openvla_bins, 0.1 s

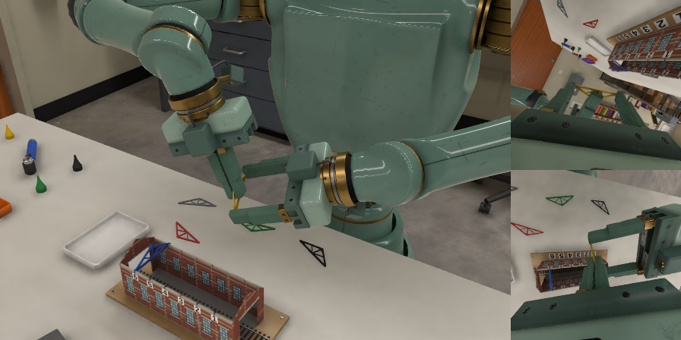R -28 25 681, 33 84 43, 90 -15 -40, 1. L -13 32 686, -90 14 40, -19 72 -67, 74. Camera 550, 0 -85 -52

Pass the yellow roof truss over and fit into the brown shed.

128 128 128 128 128 128 1 128 128 128 128 128 128 161
